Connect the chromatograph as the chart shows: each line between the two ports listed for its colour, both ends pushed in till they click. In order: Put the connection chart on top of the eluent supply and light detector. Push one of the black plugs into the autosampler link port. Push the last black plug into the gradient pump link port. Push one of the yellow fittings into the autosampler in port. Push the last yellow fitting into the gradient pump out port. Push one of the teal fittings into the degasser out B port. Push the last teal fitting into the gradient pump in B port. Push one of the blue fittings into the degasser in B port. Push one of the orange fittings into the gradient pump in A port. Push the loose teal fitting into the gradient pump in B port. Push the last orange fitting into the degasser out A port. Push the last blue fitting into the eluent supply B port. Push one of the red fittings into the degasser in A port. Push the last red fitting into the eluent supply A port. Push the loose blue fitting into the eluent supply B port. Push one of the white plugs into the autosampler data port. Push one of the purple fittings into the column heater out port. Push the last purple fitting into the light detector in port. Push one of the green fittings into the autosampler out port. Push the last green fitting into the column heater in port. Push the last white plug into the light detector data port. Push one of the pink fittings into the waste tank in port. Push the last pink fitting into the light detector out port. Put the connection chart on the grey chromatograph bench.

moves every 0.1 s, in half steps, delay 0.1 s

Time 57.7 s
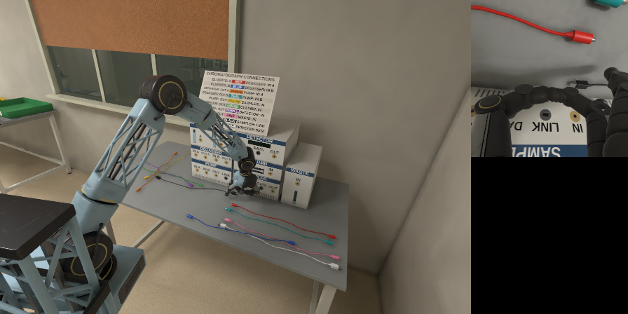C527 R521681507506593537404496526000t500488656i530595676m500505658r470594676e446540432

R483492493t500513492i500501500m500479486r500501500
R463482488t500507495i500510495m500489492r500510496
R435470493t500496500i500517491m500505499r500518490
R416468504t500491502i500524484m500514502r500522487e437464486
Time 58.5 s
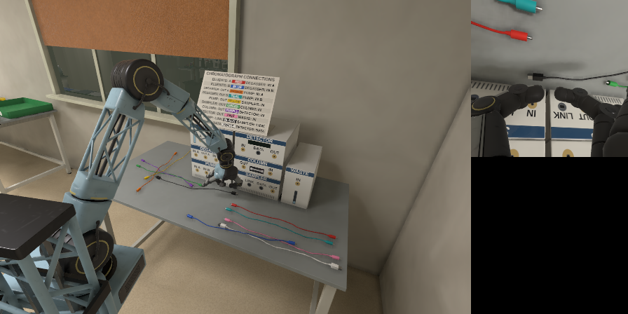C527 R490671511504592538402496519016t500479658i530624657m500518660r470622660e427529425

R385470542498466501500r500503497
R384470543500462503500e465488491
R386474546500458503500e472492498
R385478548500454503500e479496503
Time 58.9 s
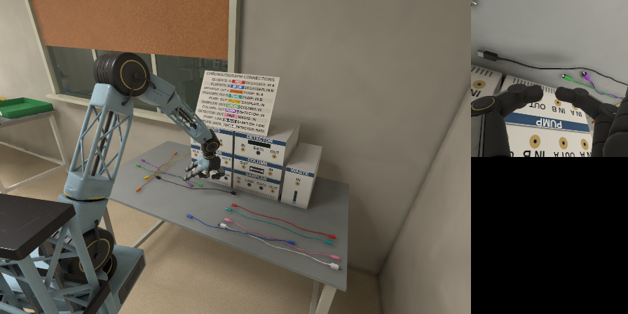C527 R466665520493593537400496492018t500478658i530625657m500519660r470625657e420526423

R386480549500452503500e484500509
R386482549500452503500e486506515
R385486551498452504500e489510521
R386488552498452504500e490514528
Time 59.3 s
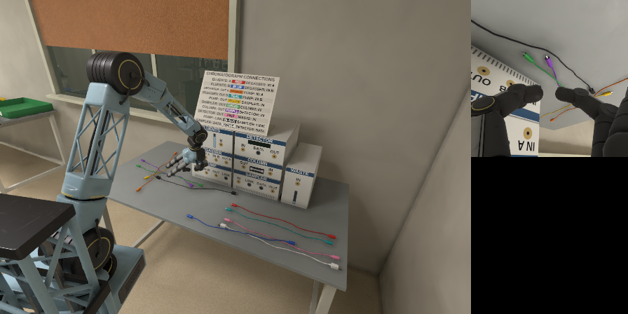C527 R441661530480593531409495458018t500478658i530625657m500519660r470625657e416526425

R386494552500452503500e489518536
R386500552500452503500e500522540
R386512552500456503500e526530541
R392520552500458503500e547538544
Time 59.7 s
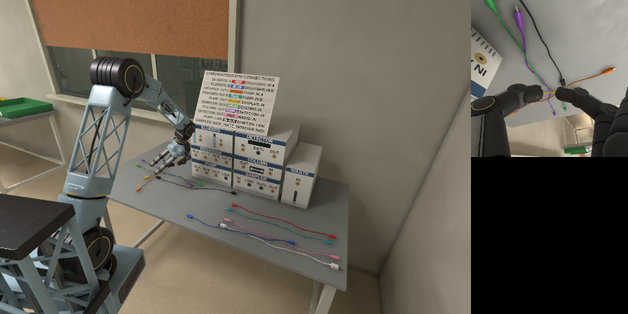C527 R416661541470593522429493430018t500478658i530625657m500519660r470625657e416531433

R401534547500464503500e553548552
R412546542500468503500e552556556
R434558534500476503500e552558553
R457560521500482503500e552554545
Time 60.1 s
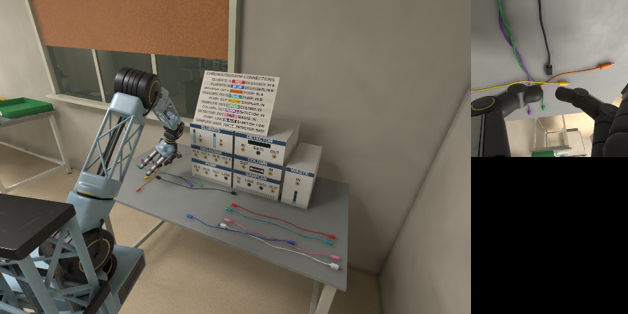C527 R397670550465593512448492415018t500478658i530625657m500519660r470625657e426542445

R478554511501488502500e549546532
R490542504501492502500e541534520
R497524500e524518509
hold
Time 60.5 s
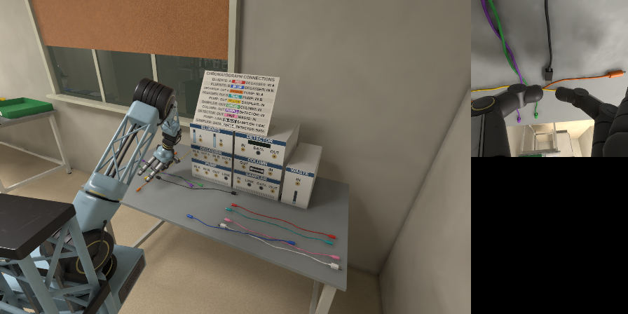C527 R394679551464593510454492412018t500478658i530625657m500519660r470625657e434549450

hold
hold
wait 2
R500518497e515512502
R499536496500502500500e528522508
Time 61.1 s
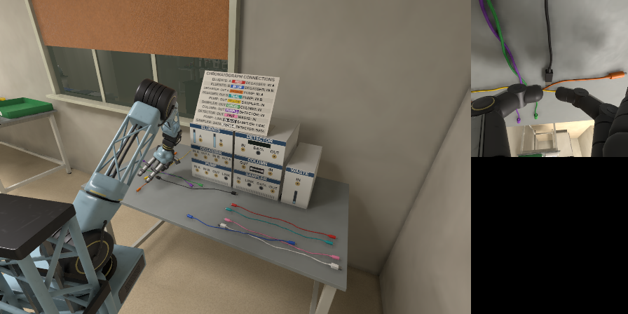C527 R394680551464593511454492412018t500478658i530625657m500519660r470625657e435550450

R500548494
R498548494501502502500
R498542494
R499530498500502500500
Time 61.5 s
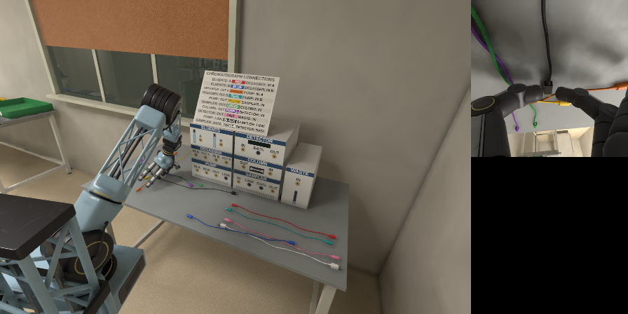C527 R394690550463592511452492412018t500478658i530625657m500519660r470625657e439555453

R500514500
hold
hold
Rt500502501m500497500
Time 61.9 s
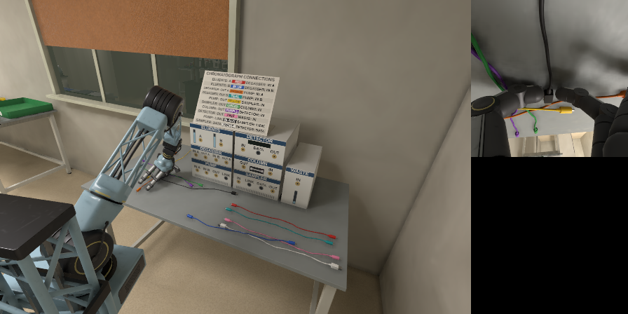C527 R394692550464592512452492413017t500479657i530625657m500519660r470625657e439556454

Rt500504501m500495500
Rm500495500
Rt500503501m500495500
Rt500502502m500495500
Rt500501500m500495497r500499501
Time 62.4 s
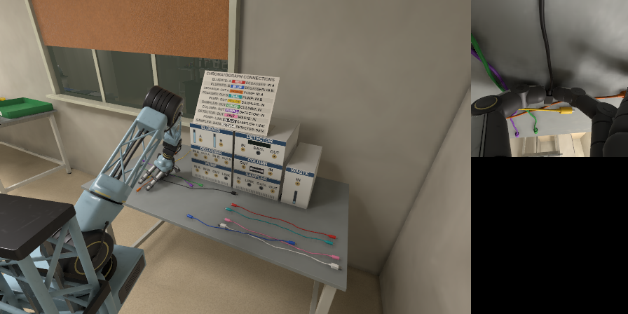C527 R394692550464592512452492413008t500483657i530625657m500514661r470625657e439556454

Rt500506497i500496503m500486491r500494505
Rt500512493i500492506m500478484r500493506
Rt500513492i500493506m500476483r500492506
Rt500515492i500492506m500474483r500492506
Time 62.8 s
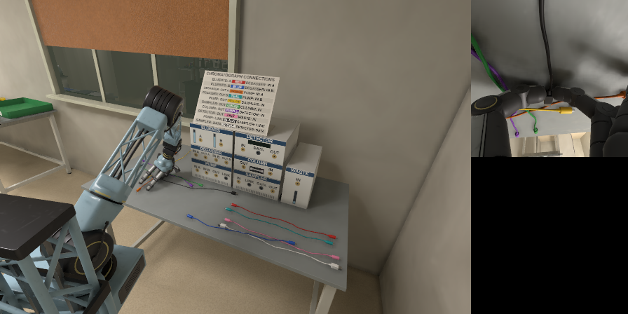C527 R394692550464592512452492413008t500483657i530619661m500514660r470619661e439556454

R499500498i500492506r500492506
R499494498m500474482r500492505
R500486500t500515491i500492506r500492505
R501480502i500492505r500492505
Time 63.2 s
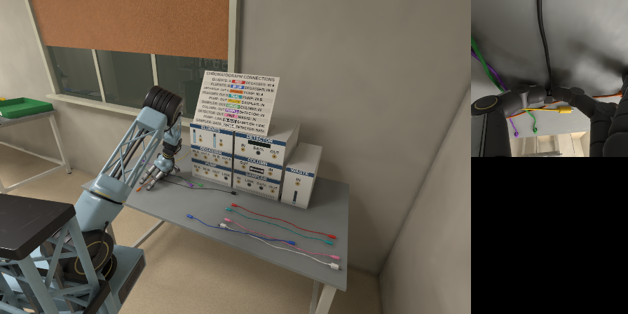C527 R394691550463592511452491413007t500483658i530614665m500513661r470609669e439555453

R501476502t500513493i500492505m500478486r500492505
R500472500t500509495i500492505m500483490r500492505
R500466500t500507496i500492505m500487492r500491504
R500460500i500492505r500495503
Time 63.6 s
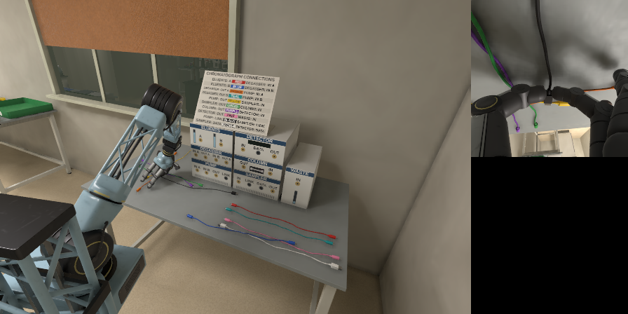C527 R394686550463592511452492413007t500483658i530604672m500513661r470600674e438552451

R498468501i500495503r500497501
R499484498i500498501r500498501
hold
R500500500
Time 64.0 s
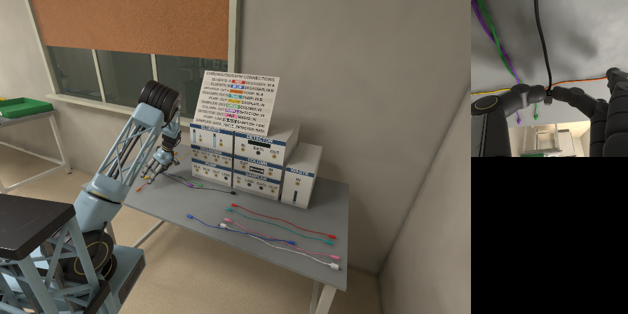C527 R394680550463592511452492413007t500483658i530598676m500513661r470595677e438550449

hold
R502490493
R507474481500504500500
R515450466500506500500
R523432453500508500500
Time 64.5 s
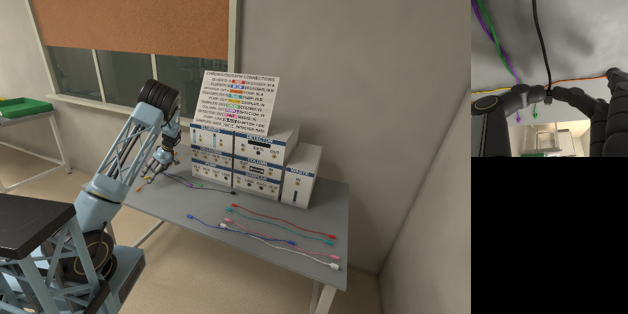C527 R395677547464592512450492414007t500483658i530598675m500513661r470594677e438546444

R525422446500510500500t500508495m500486491r500500499e484434424
R526420445500512500500t500510494m500484490e468432421
R526422445500514500500t500512493m500480487r500501499e453432422
R529422442498514501500t500514491m500478485e444436421
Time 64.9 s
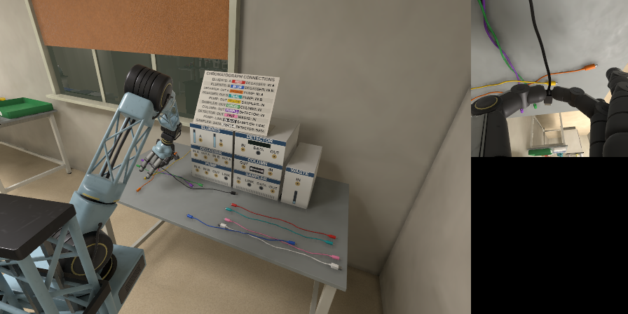C527 R400661536465592516443493418007t500483658i530598675m500513661r470594676e432531427

R529420442498514501500t500515490m500475483e440442420
R531418444500516500500t500516490m500474482e445448416
R532416443499518498500e445452413
R534414438499518498500e442458413
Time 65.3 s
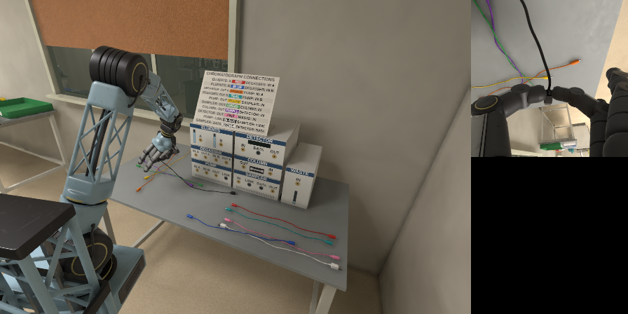C527 R407643524467592521434493425007t500483658i530598675m500513661r470594676e419519409

R534412436500520500500e439462410
R535408434500522500500e438468408
R537406433499522498500
R537406436499524498500
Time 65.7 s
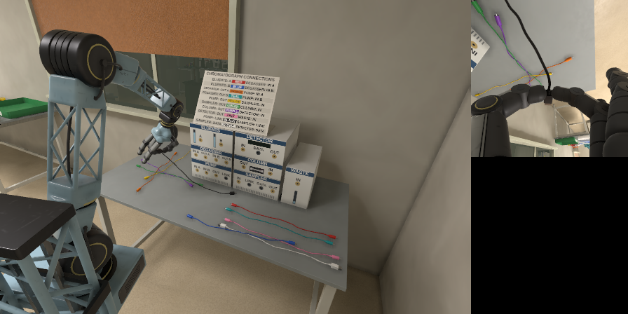C527 R414624510471592526423494436007t500483658i530598675m500513661r470594676e406512388

R541410435497524500500
R544414435497524500500
R555424433499524498500
R568436429499524498500e467498435
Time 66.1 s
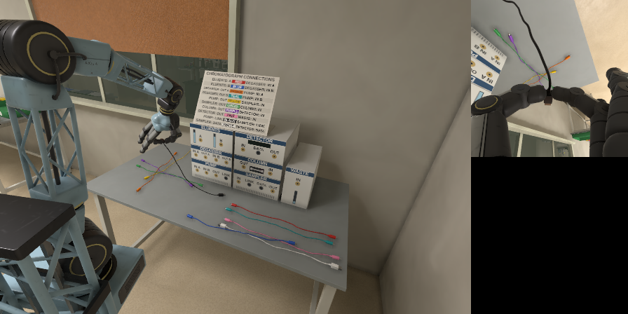C527 R423606497476592531413494451007t500483658i530598675m500513661r470594676e395510371

R587454432500526500500e482500449
R602478437500528500500
R609502445499528498500
R606530460497526497500
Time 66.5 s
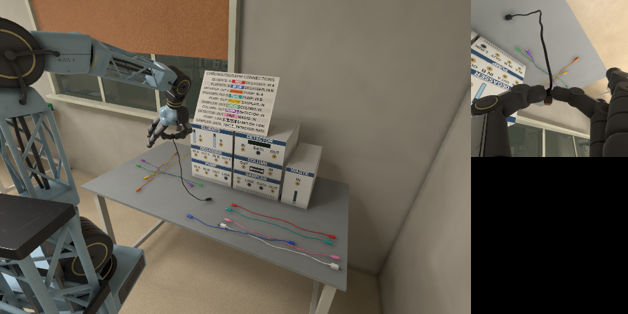C527 R442598482483592536405495469007t500483658i530598675m500513661r470594676e392510363

R603548471497524497500
R596562482499524498500
R590572490500524497500
R586586501500524497500
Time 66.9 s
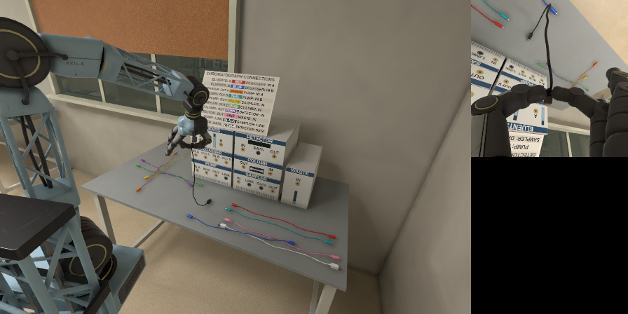C527 R463608477490592538401495486007t500483658i530598675m500513661r470594676e398510369

R582596508500524497500
R577606518499524496500
R572610522499524496500e557512575
R568606523500522497500e554518580
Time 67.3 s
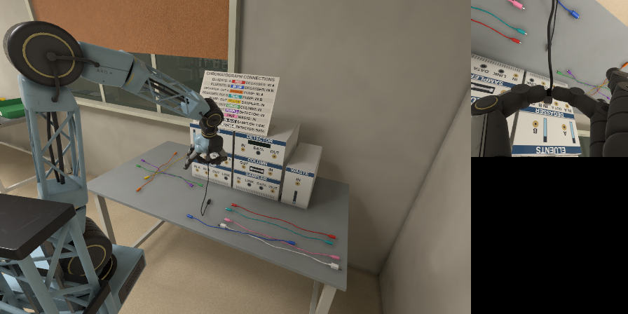C527 R480628479497592539400496503007t500483658i530598675m500513661r470595676e410512383

R562602523500520497500e553522579
R562600523500518497500e559526579
R565604526499516496500t500516489m500475483e562532586
R567606531499516496500e568542589
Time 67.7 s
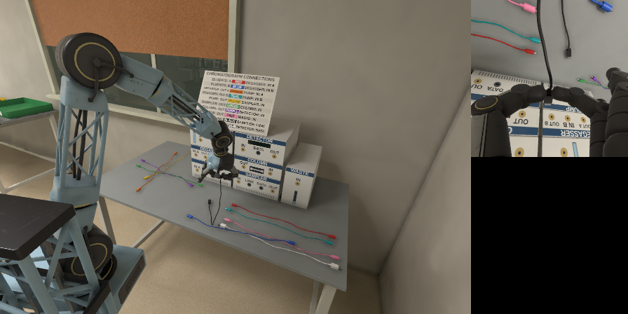C527 R494649484503592539402496517007t500483658i530598675m500513661r470595676e422517401

R568604539500514497500e566550591
R569594546502510499500e565556592
R567584558500506497500e562560589
R562568565e557558575
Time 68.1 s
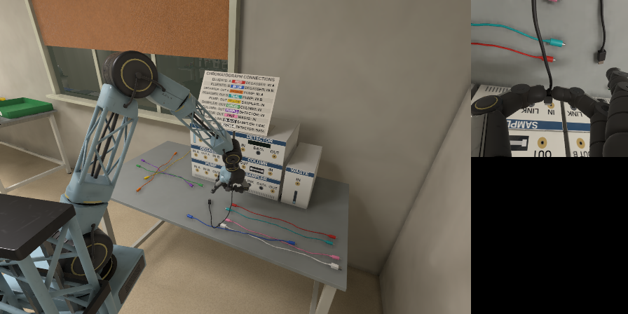C527 R508670492507592538403497526007t500483658i530598675m500513661r470595676e436529420

R554552564e548554561
R543536555e535544549
R530526546e523534536
R519516531e517524522
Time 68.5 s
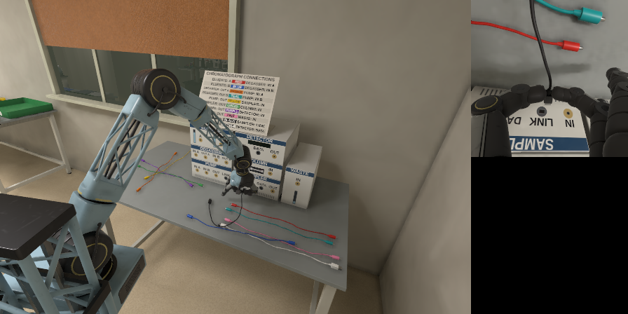C527 R519679505508592537404497527007t500483658i530598675m500513661r470595676e444539431

R510508515t500515490i500499500m500476485r500499501e508510509
Rt500514491m500479487e503502500
Rt500511493i500497501m500484491r500496502
Rt500508494i500496502m500488493r500497501
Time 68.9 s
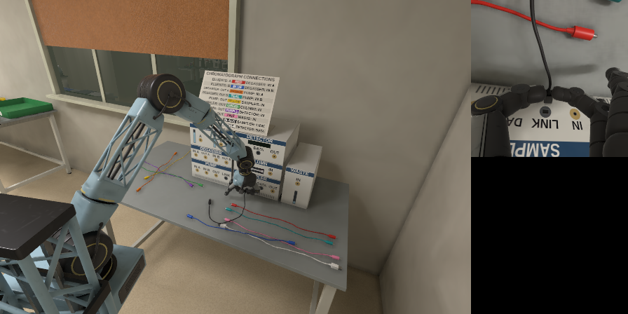C527 R521681508508592538404498527007t500483658i530597676m500513661r470594677e445540432

R498500501r500499500
R500498503502500499500t500508495i500498500r500501499
R505494512505500496500
R511488519506500495500e498500504
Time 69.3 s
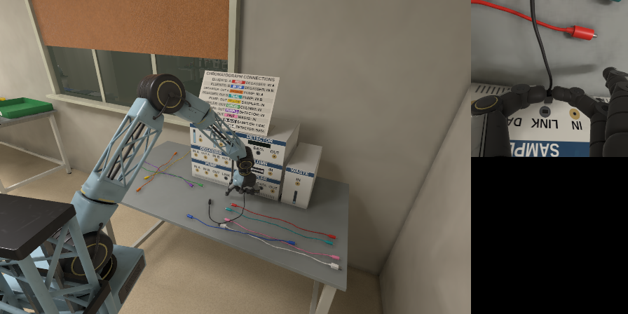C527 R521680508509592538404498527007t500483657i530593677m500514661r470592677e445540431

R511492522506500498500i500501500r500502500e496504511
R507498520e498508513
R506502513e502508509
R505502512
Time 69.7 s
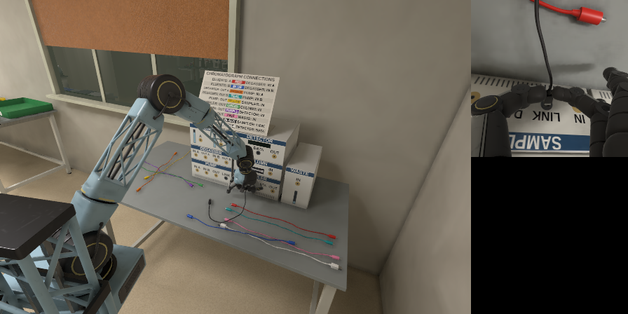C527 R523679512510591541404499527007t500483657i530594677m500514661r470595677e445541434

R498502510
R494500508
R492498509t500508495i500501499m500486492
R494498508t500510494m500484490
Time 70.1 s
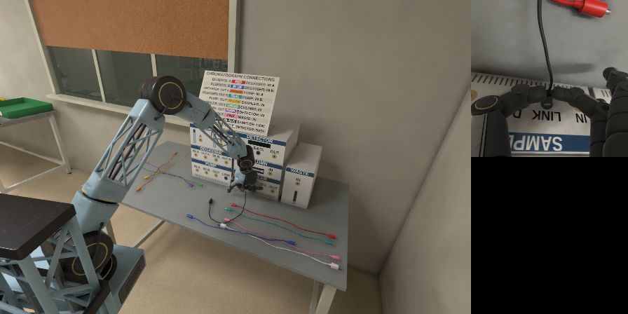C527 R523679514511590541404499527007t500483657i530594677m500514661r470594677e444541434

R495500507t500511493m500481488
Rt500513492m500479487
Rt500514491m500477485
Rt500516490m500474483
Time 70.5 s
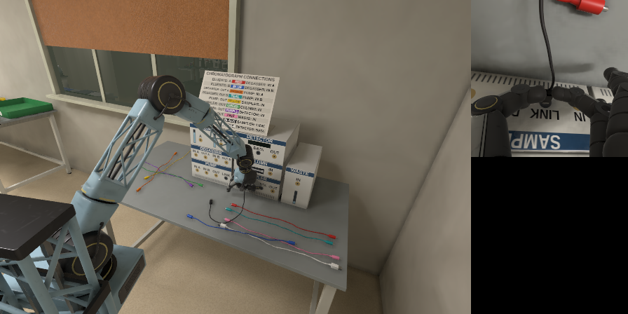C527 R522679514511590541404499527007t500483657i530595676m500513661r470594677e444541434

hold
hold
Rm500475482
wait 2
R497500508
R499502511
R501502513
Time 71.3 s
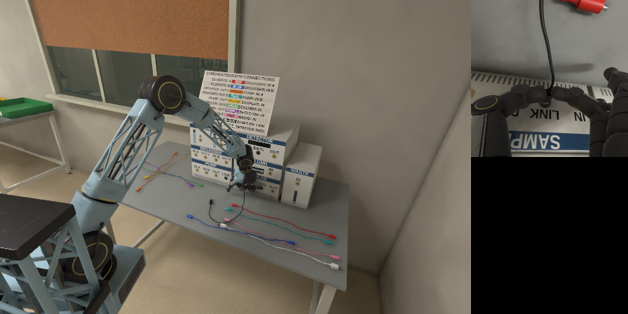C527 R522679515511590541404499527007t500483658i530595676m500513661r470594677e444542435

R501502513
R502498514
R502500517
R503500519
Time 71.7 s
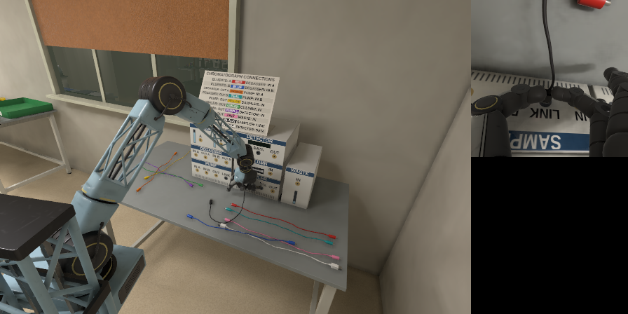C527 R523679516511590541404499527007t500483658i530595676m500513661r470594677e444543436

R503500516
R501500513
R499502514
hold
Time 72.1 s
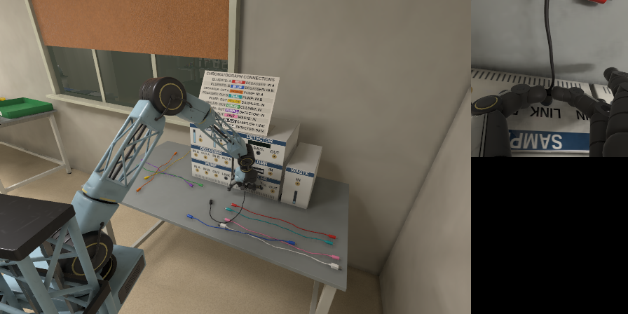C527 R523679517511590541404499527007t500483657i530595676m500513661r470594677e445543436

R501500513
hold
Rt500515491m500474482
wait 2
R499500508t500509495m500485491
R498500504t500501499m500498499
R500500503t500499500m500501500
hold
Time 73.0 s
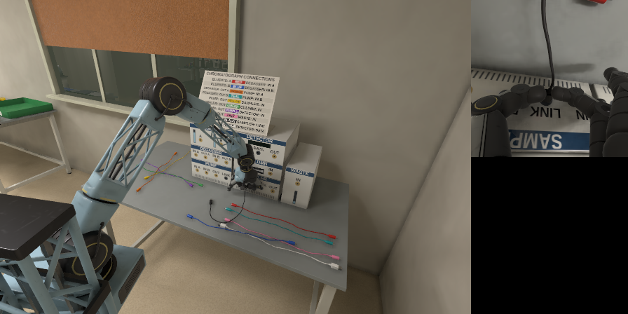C527 R523679517511590542404499527007t500482658i530595676m500513661r470594677e445543436

Rt500499500m500502500
R498498501t500498500m500502500
R499494496t500495500m500505500
R496486490t500494500i500514493m500506499r500515492
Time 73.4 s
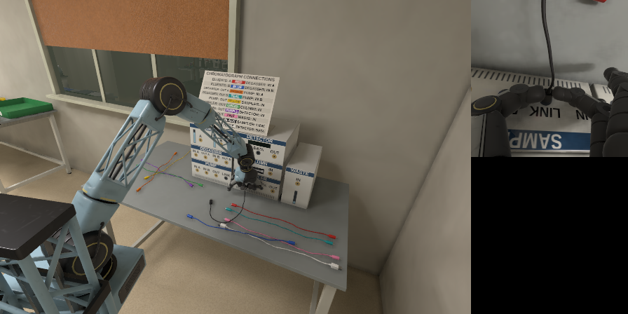C527 R523679517511590541404499527012t500480658i530595676m500515661r470594677e445542436

R491476481t500496500i500517491m500504499r500517491
R485468473t500499500i500520488r500517490
R476472457500498500500t500502500i500515489r500514490
R467482444498494501500i500512491r500511491
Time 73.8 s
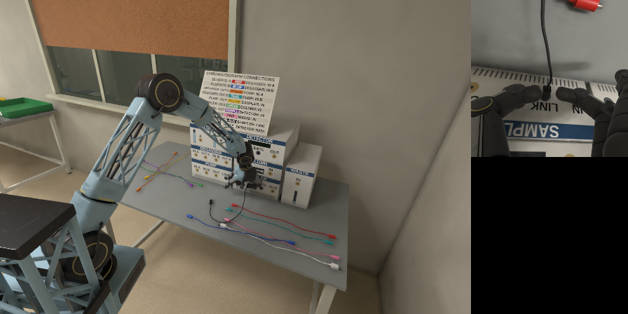C527 R521674512511590542404499526020t500476657i530614665m500520660r470612667e441537430

R449486430498490504500i500508494r500510492e476462452
R428486424497486505500
R405490431497482505500i500501499
R390498445497480508500r500501499
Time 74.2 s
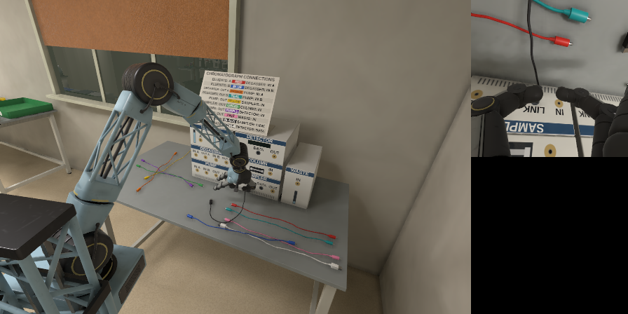C527 R508671498506591541402498519019t500478657i530624658m500520660r470624657e436528418

R384508468495480510500i500502498
R389516488495482507500
R403524505495486507500
R423528512497490505500r500502498
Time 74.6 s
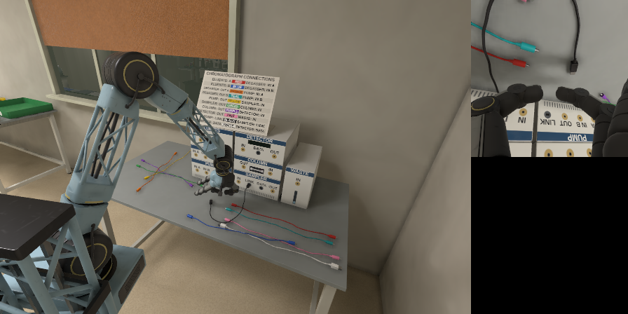C527 R485673492497592540400494506019t500478658i530623659m500520660r470623659e430524413

R448530514498492504500
R468528509
R486516505
Rr500503497
